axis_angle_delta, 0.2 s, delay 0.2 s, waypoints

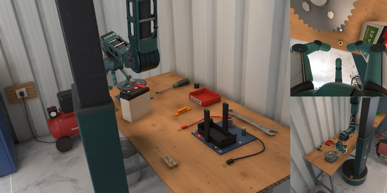R 10 365 108, 0 1 -100, -7 -100 -1, 46, tips 0 -32 136, 27 16 137, -27 16 137. Base. Camera -140 -801 573, 21 89 -41, 95 -28 -11

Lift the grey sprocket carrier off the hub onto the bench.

position: 7.0 6.3 2.0; rotation: -0.04 0.00 -1.00 10.5; gripper: 4.6; thumb: 0.0 0.0 0.0; index: 0.0 0.0 0.0; middle: 0.0 0.0 0.0
base: 0.0 0.0 -0.1
